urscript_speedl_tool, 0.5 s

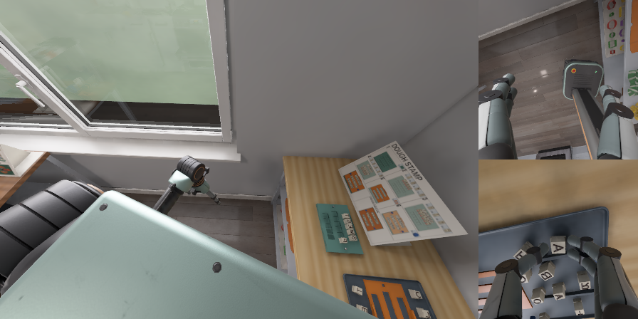R 675 809 -362, 0 100 1, -23 0 -97, 28, tips 0 -23 146, 12 22 147, -12 22 146. L -163 689 290, 0 100 0, 92 0 -39, 126, tips 0 75 145, 12 -74 147, -12 -74 147. Base. Camera 844, 0 81 58, 100 0 0

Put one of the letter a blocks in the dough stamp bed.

speedl(in_tool([0.000, -0.001, 0.004, 0.00, 0.00, 0.00]), a=5) # right
rq_move(197) # right
set_thumb([0.000, 0.000, 0.000]) # right
set_index([0.000, 0.000, 0.000]) # right
set_middle([0.000, 0.000, 0.000]) # right
speedl(in_tool([0.000, 0.000, 0.000, 0.00, 0.00, 0.00]), a=5) # left
rq_move(0) # left
set_thumb([0.000, 0.000, 0.000]) # left
set_index([0.000, 0.000, 0.000]) # left
set_middle([0.000, 0.000, 0.000]) # left
set_base([0.000, 0.000, 0.000])
